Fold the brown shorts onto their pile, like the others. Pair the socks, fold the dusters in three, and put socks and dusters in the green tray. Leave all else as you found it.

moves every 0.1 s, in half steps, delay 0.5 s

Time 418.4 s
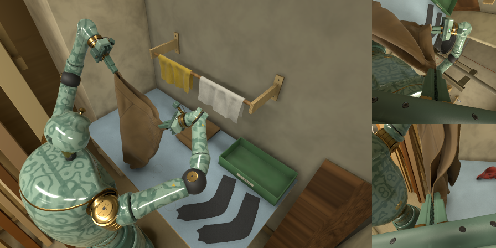C545 R461691444418550528531498595004e501677357 L417629465552567447559427466002e349652490

R510478490498512478500 L491514520503476510500
R508478491498512478500 L492514519503476510500
R507478492498514478500 L492514516503476508500
R508478491498514478500 L494514515502474506500
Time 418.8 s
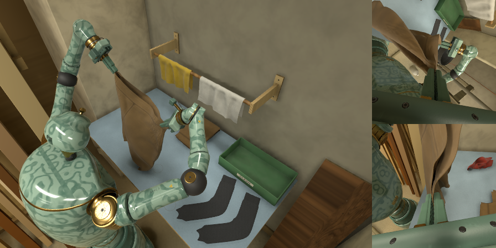C545 R463687441429562533538495592004e500669352 L415632470555573459571433476002e345652491

R508476491498514478500 L494512515499474506500
R507476492498514478500 L495512517498474504500
R505476491497516477500 L495514517500474503500
R505476491497516477500 L494514515500474503500
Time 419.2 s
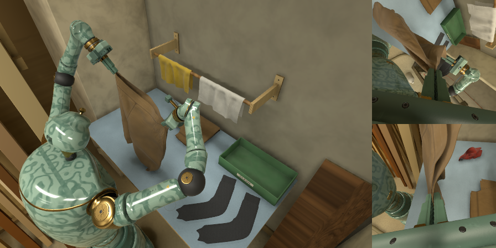C545 R466683440443572538545490588004e498662348 L414636474556578471579439488002e341652490

R505474491497514477500 L494514515498474504500
R507474489498514478500 L494514515498474504500
R506474488498516478500 L496516514500474503500
R504472489497516477500 L494516512500474503500
